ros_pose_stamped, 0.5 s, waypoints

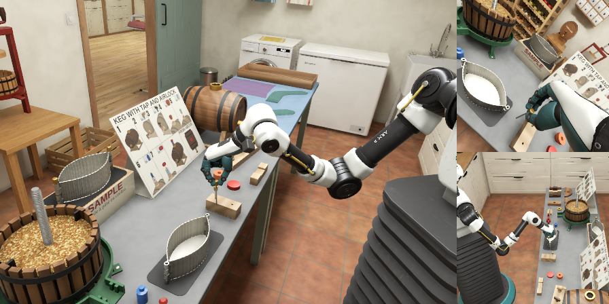R 512 -349 172, -1 0 -100, 90 -43 0, 5, tips 15 36 124, 24 54 125, 6 59 125, -10 40 62, -21 40 57. Base. Camera 719 391 683, -27 -84 -48, -96 26 8
pose: {position: {x: 0.5120, y: -0.3494, z: 0.1718}, orientation: {x: -0.846, y: -0.534, z: 0.003, w: 0.000}}
gripper: {position: 0.0054}
thumb: {thumb_x: 0.0153, thumb_y: 0.0363, thumb_z: 0.1241}
index: {index_x: 0.0238, index_y: 0.0544, index_z: 0.1250}
middle: {middle_x: 0.0058, middle_y: 0.0591, middle_z: 0.1252}
ring: {ring_x: -0.0100, ring_y: 0.0402, ring_z: 0.0624}
little: {little_x: -0.0210, little_y: 0.0396, little_z: 0.0565}
base: {forward: 0.0000, left: 0.0000, turn_left: 0.000}

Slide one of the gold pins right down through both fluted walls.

pose: {position: {x: 0.5284, y: -0.3388, z: 0.1675}, orientation: {x: -0.829, y: -0.559, z: 0.001, w: 0.002}}
gripper: {position: 0.0000}
thumb: {thumb_x: 0.0155, thumb_y: 0.0398, thumb_z: 0.1229}
index: {index_x: 0.0236, index_y: 0.0539, index_z: 0.1250}
middle: {middle_x: 0.0058, middle_y: 0.0570, middle_z: 0.1244}
ring: {ring_x: -0.0101, ring_y: 0.0403, ring_z: 0.0622}
little: {little_x: -0.0214, little_y: 0.0395, little_z: 0.0571}
